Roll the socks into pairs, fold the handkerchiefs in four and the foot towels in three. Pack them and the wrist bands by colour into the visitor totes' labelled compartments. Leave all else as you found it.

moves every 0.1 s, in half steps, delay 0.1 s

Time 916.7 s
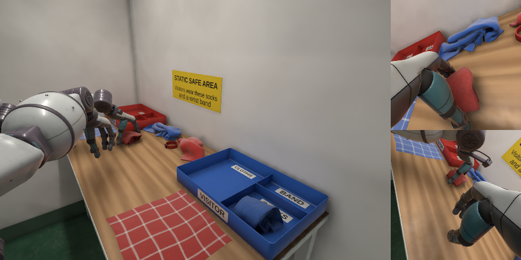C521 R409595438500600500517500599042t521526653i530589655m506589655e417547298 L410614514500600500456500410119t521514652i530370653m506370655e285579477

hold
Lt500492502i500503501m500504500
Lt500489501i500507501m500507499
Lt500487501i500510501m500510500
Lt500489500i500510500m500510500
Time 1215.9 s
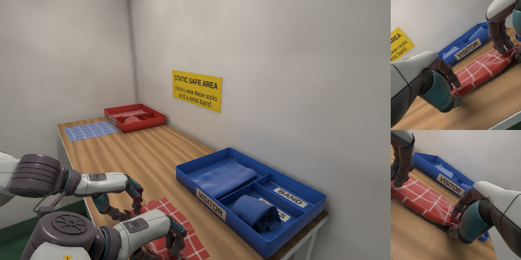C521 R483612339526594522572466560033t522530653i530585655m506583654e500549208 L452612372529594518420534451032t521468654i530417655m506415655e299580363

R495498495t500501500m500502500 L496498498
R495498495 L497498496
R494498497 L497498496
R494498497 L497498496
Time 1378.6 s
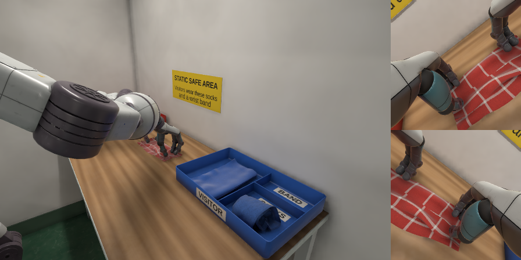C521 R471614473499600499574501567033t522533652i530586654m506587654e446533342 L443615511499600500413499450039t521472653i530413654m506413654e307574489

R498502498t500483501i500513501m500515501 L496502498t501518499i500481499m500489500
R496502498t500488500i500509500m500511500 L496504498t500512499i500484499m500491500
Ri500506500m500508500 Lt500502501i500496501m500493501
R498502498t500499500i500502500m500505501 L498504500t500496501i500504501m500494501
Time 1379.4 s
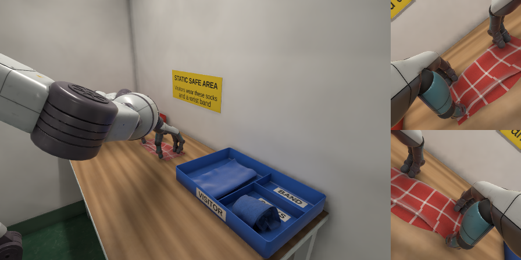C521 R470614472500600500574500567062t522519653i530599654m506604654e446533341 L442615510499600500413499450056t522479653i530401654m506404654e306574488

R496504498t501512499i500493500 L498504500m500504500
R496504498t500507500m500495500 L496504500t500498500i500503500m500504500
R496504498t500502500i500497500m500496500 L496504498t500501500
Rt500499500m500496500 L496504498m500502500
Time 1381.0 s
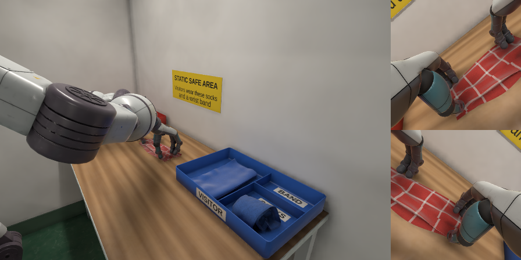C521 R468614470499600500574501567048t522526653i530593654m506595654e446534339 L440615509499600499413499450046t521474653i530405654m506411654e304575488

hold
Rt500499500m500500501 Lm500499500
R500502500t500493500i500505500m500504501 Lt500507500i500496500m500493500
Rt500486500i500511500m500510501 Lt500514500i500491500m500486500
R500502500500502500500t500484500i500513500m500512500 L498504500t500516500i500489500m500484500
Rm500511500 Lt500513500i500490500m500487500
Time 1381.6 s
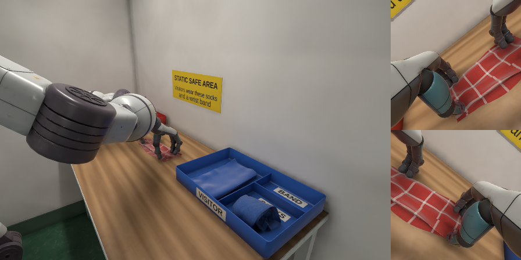C521 R468614470500600500574500567064t522516653i530601655m506600654e446534339 L440615509499600499413499450063t521483653i530399654m506401654e303575488

Rm499508500 Lt500509500i500493500m500491501
Rm499506501 Lt501504500m500493501
Li500500501
R500504500 L498506500t500498500i500502500
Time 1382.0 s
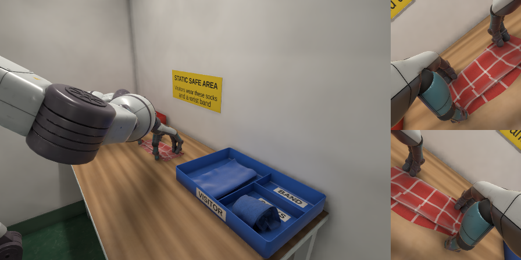C521 R468614470500600500575500566079t522508653i530607654m505609654e446534339 L440615509499600500413499450082t521493653i530390655m506391654e303575488

Rm500501500 Lt500497500m500499500
R500504500 Lt500491500i500505500m500503500
Rm500500501 L500504500t500486500i500507500m500506500
Rm500499501 Lt500489500i500507500m500507500
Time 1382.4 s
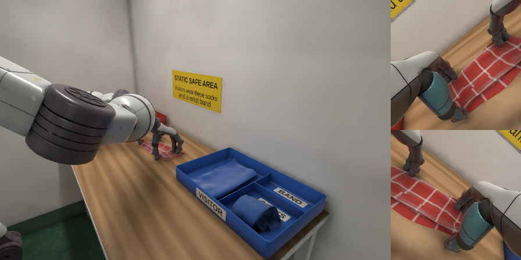C521 R468614470500600500575500566080t522508653i530607654m505610654e446534339 L439615509499600500413500450074t522487653i530394655m506391654e303575488

Lt500495500m500506500
Rm501499500 L498504500t500498500i500504500m500505500
Rm501498500 Lt500500499m500504500
Lm500503500
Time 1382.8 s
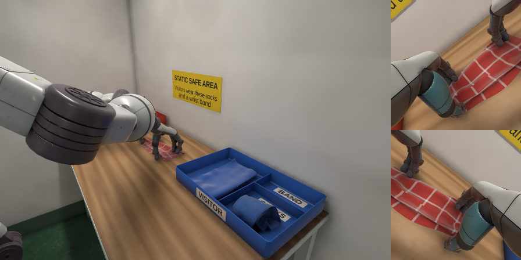C521 R468614470500600500575500566080t522508653i530607654m506609655e446534339 L439615509499600500413499450060t522479653i530400655m506399654e303575488

R498502500 Lt500501500i500502500m500503500
Rm500498500
L498504500
R500504500
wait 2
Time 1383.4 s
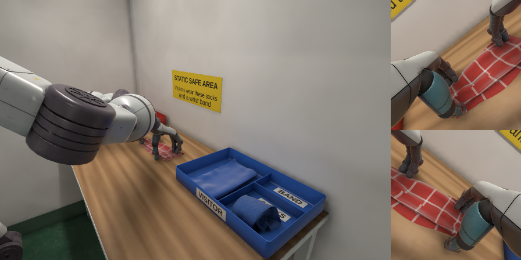C521 R468614470500600500575500567079t522508653i530607654m506607655e446534339 L439615509499600500413499450058t522480653i530401655m506402654e303575488

hold
Rm499499501
Lt500501500
L498506500
R500504498
hold
R500500498 L500498502
R500492498m500499500 L500480502
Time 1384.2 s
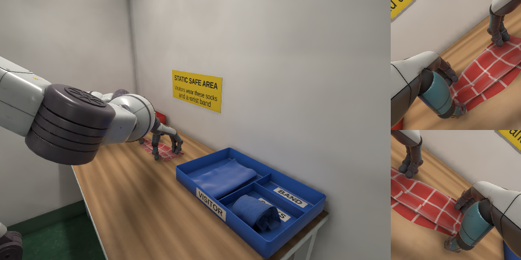C521 R467614470500600500575500567079t522508653i530607654m505607655e446534339 L439615509499600500413499450059t522481653i530401655m506402654e302576488

R500484500 L502460500t500501500
R502472500 L504446498500504500500
R500468496m500501500 L503452494500510500500
R497468492500498502500 L505466493500518500500
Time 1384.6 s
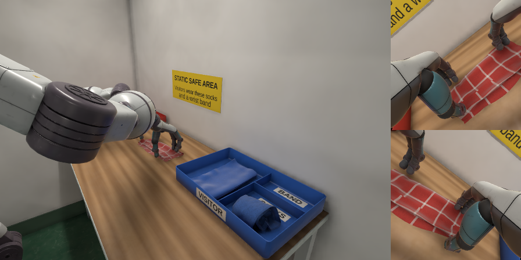C521 R468609469500600500575500566078t522508653i530607654m505607655e447532338 L439605508499600500412499453059t522481653i530402655m506402654e304574491

R495470489 L509476491500524500500
R498472486500498500500 L511482493498528502500
R496476481 L511488491498532502500
R494476479498498500500 L511488491498532500500
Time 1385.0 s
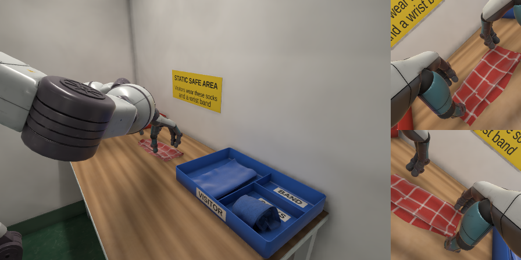C521 R467603467500600500574500568079t522508653i530607654m505607655e448529333 L442601506499600500404499471059t522481653i530402655m506402654e305570496

R493476477e509480477 L511488489498530500500
R493478473500496502500 L511486491498530500500
R494482469 L511488491498532500500
R492484469500496502500 L511488491498532500500
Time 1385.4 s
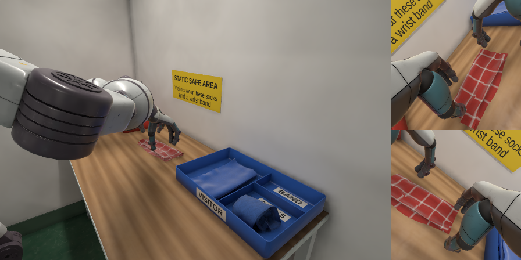C521 R465598461500600500572500569079t522508653i530607654m505607655e449526328 L444598504499600500400499494059t522481653i530402655m506402654e307566500

R492482469 L511488491498530500500
R492480469500498500500 L511490489498530500500
R494482469500498500500 L511494489498530500500
R492484469500496500500 L512500487498532500500
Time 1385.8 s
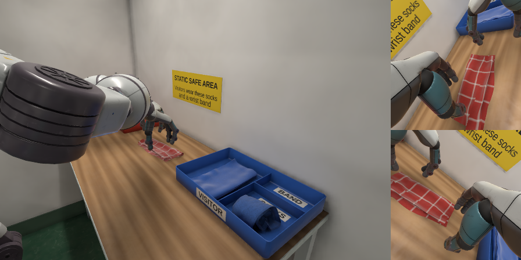C521 R464594455500600500571500570079t522508653i530607654m505607655e449523320 L446596502499600500401499516059t522481653i530402655m506402654e311562503

R492484469 L514502488498532500500
R492484467498496502500 L514504488498530500500
R492486467498496502500 L514506488500530500500
R492488467500494500500 L512506487500530500500
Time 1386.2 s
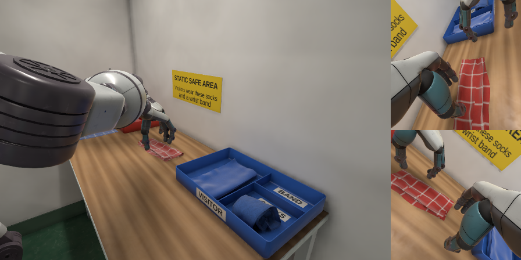C521 R462591448500600499569501572079t522508653i530607654m505607655e449520313 L449597499499600500408499538059t522481653i530402655m506402654e316558504

R490492467e498480464 L512508487498530500500
R490492465500496502500 L514506488498530500500
R490492465500494502500 L514506488498532500500
R488496464500494502500 L512506487500532502500
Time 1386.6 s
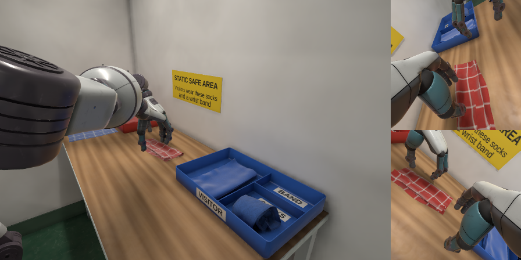C521 R460589441500600500566500575079t522508653i530607654m505607655e448517306 L452598497500600500419500558059t522481653i530402655m506402654e322555504

R488498466500494500500 L512506487500530502500
R492496469500496500500 L512504487500526500500
R491496473500496500500 L511504491500522500500
R494496479 L507506493500516500500
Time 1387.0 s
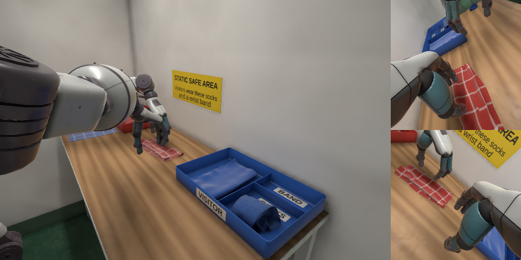C521 R458588434500600500564500577079t522508653i530607654m505607655e447514299 L454599494499600500431500573059t522481653i530402655m506402654e329552503

R495498487498498502500 L505502495500512500500
R499500494 L502502498
hold
R500500500500500500500
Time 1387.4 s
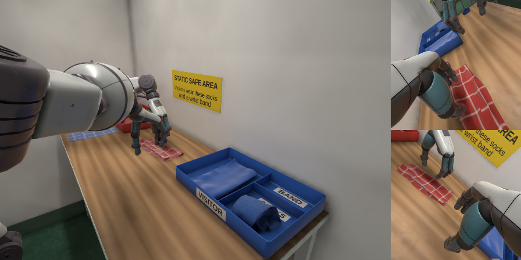C521 R457588432499600499563501578079t522508653i530607654m505607655e446514297 L455599494499600500435500576059t522481653i530402655m506402654e331552502

R500500500
L500502500
L500512496500498500500
L501526492500496500500
L503538490500494500500
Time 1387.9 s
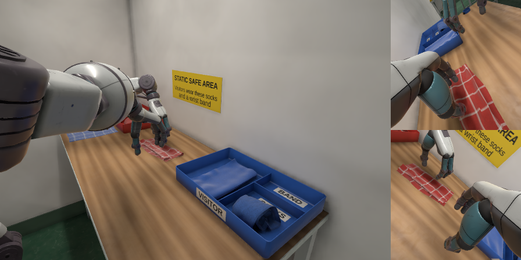C521 R457588432499600499563501578079t522508653i530607654m505607655e446514297 L455601493499600500435500576059t522481653i530402655m506402654e331553501

L505542491500494500500
L503544490502496500500
L503542492502496500500
L500530496
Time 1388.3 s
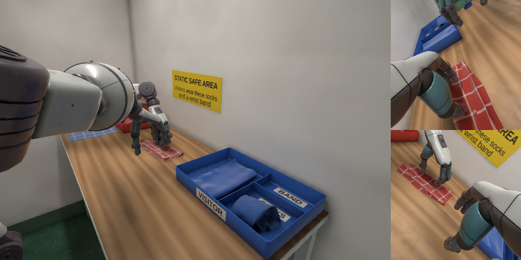C521 R457588432499600499563501578079t522508653i530607654m505607655e446514297 L456610491499600501432499573059t522481653i530402655m506402654e331556498

L500518498
hold
hold
hold
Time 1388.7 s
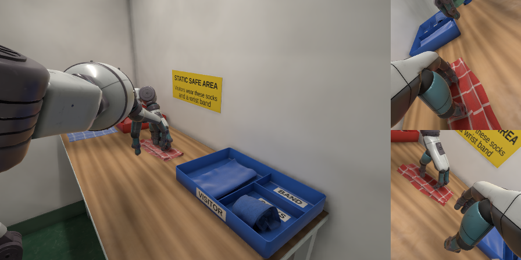C521 R457588432499600499563501578079t522508653i530607654m505607655e446514297 L456613491499600501431499573059t522481653i530402655m506402654e331556497

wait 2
L500502502
L500504502
L500504500
L500506498
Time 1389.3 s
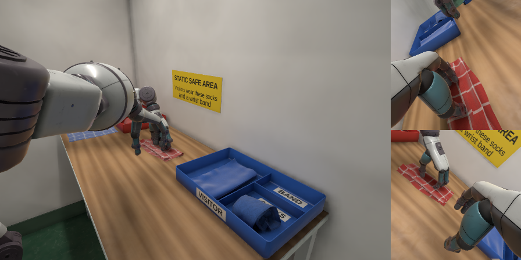C521 R457588432499600499563501578079t522508653i530607654m505607655e446514297 L456614491499600501431499573059t522481653i530402655m506402654e331556497

L500506500
L500506500
L500506500
L500506500
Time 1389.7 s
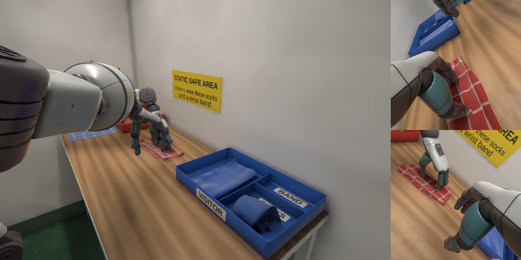C521 R457588432499600499563501578079t522508653i530607654m505607655e446514297 L456615491499600501431499573059t522481653i530402655m506402654e331556497

L500508500
L500508500500500500500
hold
Lm500499500
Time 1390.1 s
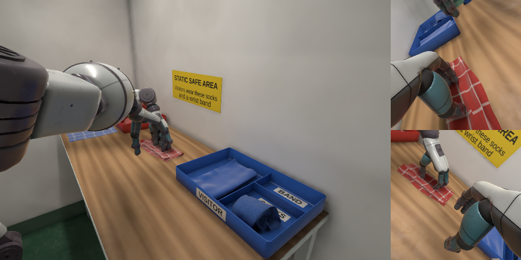C521 R457588432499600499563501578079t522508653i530607654m505607655e446514297 L456615491500600500432500573058t522481653i530403654m506403654e331557497

Li500499500
Lm500499501
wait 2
L498506502500500500500i500498500
L498506502498500500500
hold
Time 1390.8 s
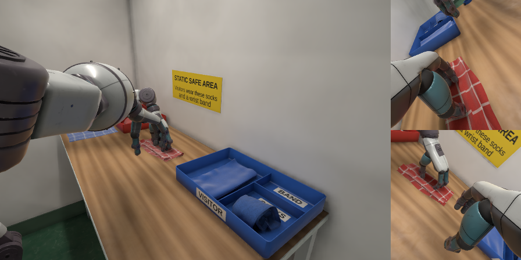C521 R457588432499600499563501578079t522508653i530607654m505607655e446514297 L456615491500600499432501573059t522481653i530402654m506402655e331557497

L500506500500500500500t500501500i500500501
Li500501500
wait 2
Lt499501500
Lm499499500
Lt499502501
hold
Lm500499500
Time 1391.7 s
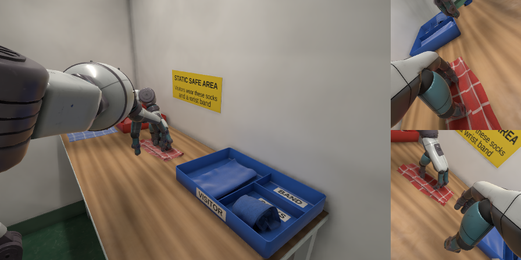C521 R457588432499600499563501578079t522508653i530607654m505607655e446514297 L456615491501600499431501573060t521482654i530402654m505402655e331557497

hold
L498508502m501500500
L498510500500500500500
Lt500502500
hold
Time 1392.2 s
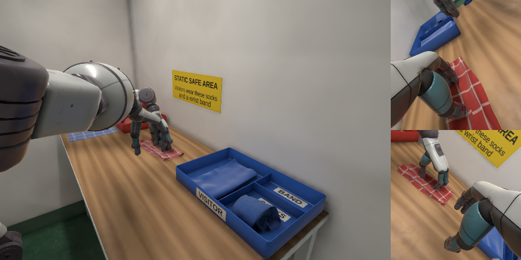C521 R457588432499600499563501578079t522508653i530607654m505607655e446514297 L456615491500600500431500573060t521482654i530402654m506402654e331557497

L498508502t500502499
hold
Lm500501500
L500508502500500502500t500501500
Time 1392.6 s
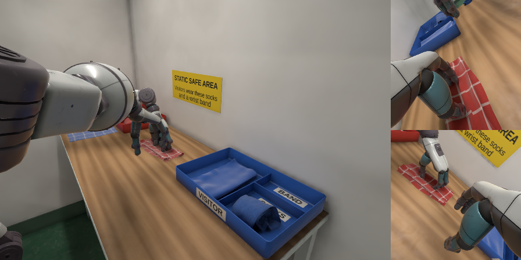C521 R457588432499600499563501578079t522508653i530607654m505607655e446514297 L456615491501600499431501573061t521483653i530402654m506402654e330557497

hold
L498508500
hold
Li500500501
L498508502500500500500t501500501
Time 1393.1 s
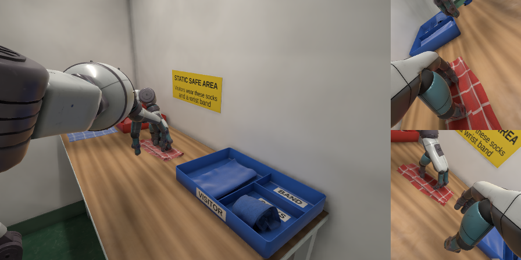C521 R457588432499600499563501578079t522508653i530607654m505607655e446514297 L456615491500600499431501573060t521483653i530402654m506402654e331557497

L498510502m500500501
Lt501499500
hold
L500510500i500499500
Lm500499499
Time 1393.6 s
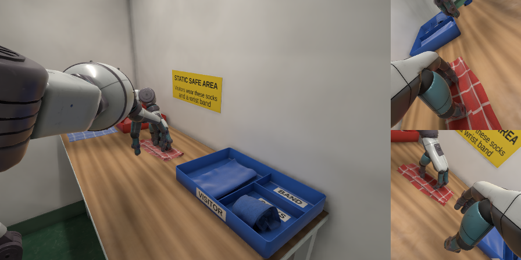C521 R457588432499600499563501578079t522508653i530607654m505607655e446514297 L456615491501600499431501573060t521482653i530402655m506402654e331557497

hold
Lm500499500
Li500499499
Lt500499500i500502499m500501500
Lt500495500i500505500m500504500
Lm500505500
Li500505500
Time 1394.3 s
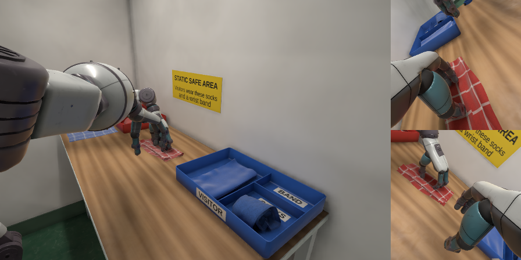C521 R457588432499600499563501578079t522508653i530607654m505607655e446514297 L456615491500600499431501573055t521480653i530405655m506405654e331557497

Lt500496500i500505500m500505500
Lt500496500i500505500m500505500
L498510500t500496500i500505500
Lt500496500i500505500m500505500
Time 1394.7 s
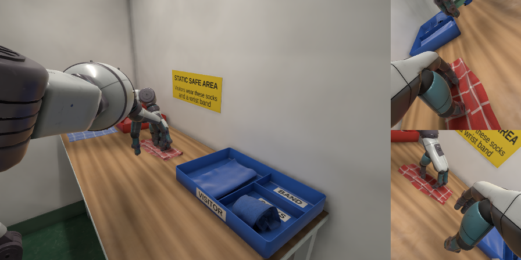C521 R457587432499600499563501578079t522508653i530607654m505607655e446514297 L456615491500600499431501573047t521478653i530410655m506411654e331557497

Lt500495500i500505500m500504500
Li500505500m500504500
Lt500495500i500505500m500504500
Lt500495500i500505500m500504500
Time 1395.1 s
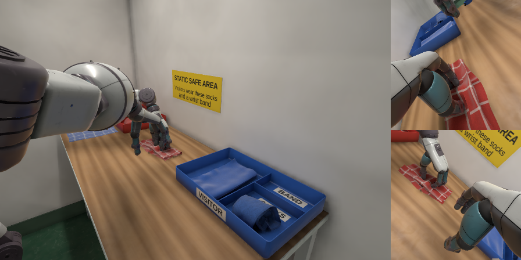C521 R457588432499600499563501578079t522508653i530607654m505607655e446514297 L456615491500600499431501573039t521475653i530416655m506416654e331557497

L498508500t500494500i500505500m500504500
Lt500494500i500505500m500504500
L500510500t501494500i500505500m500504500
Lt501494500i500505500m500505500
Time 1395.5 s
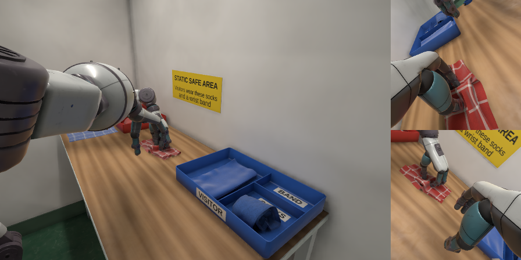C521 R457588432499600499563501578079t522508653i530607654m505607655e446514297 L456615491500600499431501573029t521470654i530422655m506421654e331557497

Lt500493500i500505500m500505500
Lt500493500i500506500m500505500
Lt500493499i500506500m500505500
L498510500t500492499i500506500m500505500
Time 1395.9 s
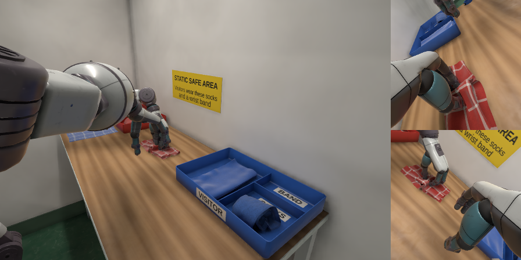C521 R457587432499600499563501578079t522508653i530607654m505607655e446514297 L456615491500600500431500573017t521465654i530428655m506427654e331557497

L498508500t500493499i500506499m500505500
L498508500t500495500i500506500m500505500
Lt500496500i500505500m500505500
L498510500t500495500i500505500m500505500
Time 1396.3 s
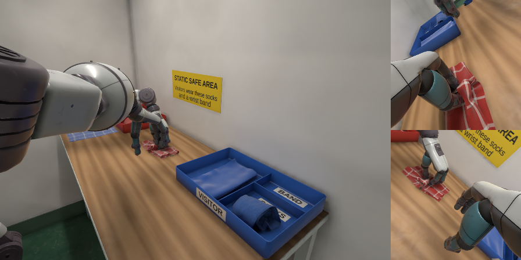C521 R457587432499600499563501578079t522508653i530607654m505607655e446514297 L456615491500600499431501573004t521458653i530435655m506433655e331557497

Lt500494500i500505499m500505500
Lt500494500m500505500
Lt501493498i500506498m500503499
Lt502480493i499514494m500507496
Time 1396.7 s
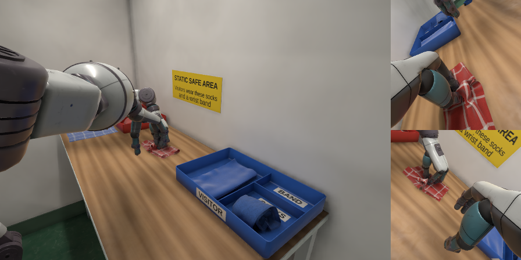C521 R457587432499600499563501578079t522508653i530607654m505607655e446514297 L456615491500600499431501573000t521457654i530437655m506437656e331557497

Lt503468488i499521491m501511494
L500510500t504464486i499523490m501512494
hold
L498510500
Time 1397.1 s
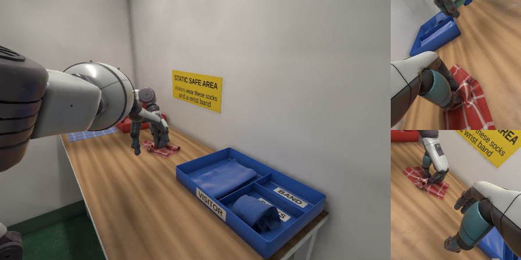C521 R457588432499600499563501578079t522508653i530607654m505607655e446514297 L456615491500600499431501573000t521456654i529438654m505440654e331557497

hold
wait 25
L500498502
L500494502
L500484502
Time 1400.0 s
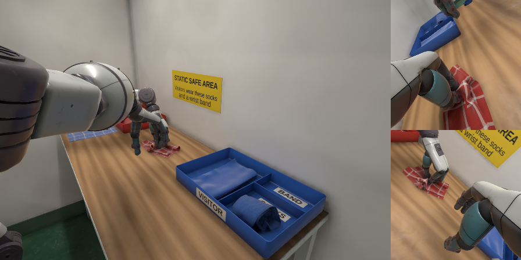C521 R457588432499600499563501578079t522508653i530607654m505607655e446514297 L456614491500600499431501573000t521455654i529438655m505441653e331557497

L500476500
L500472500
L500472500
L500472500502502502500
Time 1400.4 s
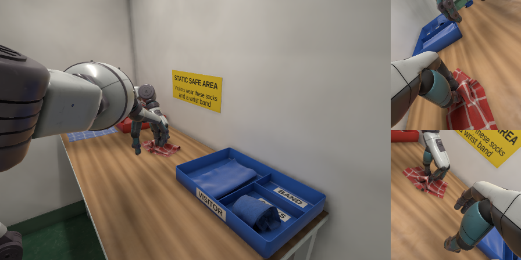C521 R457587432500600499563501578079t522508653i530607654m505607655e446514297 L456609491500600499431501573000t521455654i529438655m505441653e330556499

L500474500
L500480498
L500488500
L500494500
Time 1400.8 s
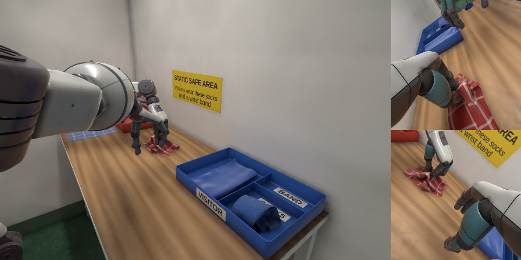C521 R457588432499600499563501578079t522508653i530607654m505607655e446514297 L456604491500600500432499573000t521455654i529438655m505441653e331554500

hold
hold
hold
L500490500500498500500
L498476500
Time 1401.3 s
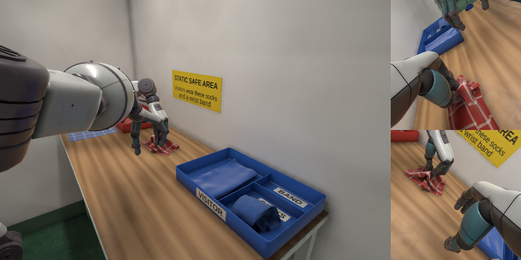C521 R457588432499600499563501578079t522508653i530607654m505607655e446514297 L456603491499600500432499573000t521455654i529438655m505441653e331554500

L498462500500498500500
L498456500498496500500
L498452502
L498450504500496500500
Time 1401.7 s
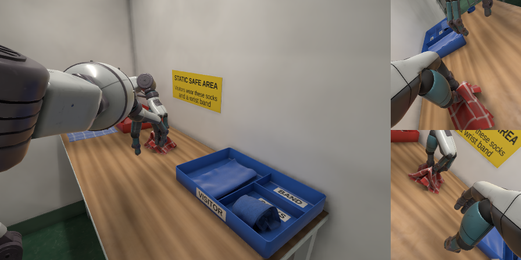C521 R457587432499600499563501578079t522508653i530607654m505607655e446514297 L455595491500600500430500572000t521455654i529438655m505441653e330552502

L500450504500496500500
L500452502500496500500
L500464500
R500500500 L500476500500498500500
